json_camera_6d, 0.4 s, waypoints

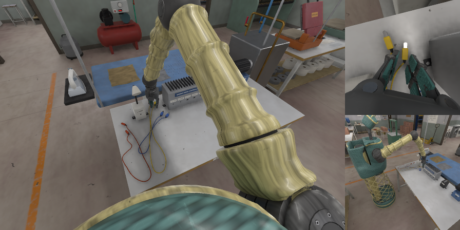R -128 -78 1046, 1 55 83, 100 7 -6, 26. Base. Head -26 47. Camera 738, 0 -68 -73
{"arm": {"position": [-0.128, -0.078, 1.046], "rotation": [0.095, -0.830, 0.550, 0.995, 0.071, -0.064], "gripper": 0.026}, "base": [0.000, 0.000, 0.000], "head": [-0.451, 0.819]}

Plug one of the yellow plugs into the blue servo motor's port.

{"arm": {"position": [-0.128, -0.071, 1.053], "rotation": [0.094, -0.831, 0.549, 0.995, 0.072, -0.063], "gripper": 0.026}, "base": [0.000, 0.000, 0.000], "head": [-0.450, 0.819]}
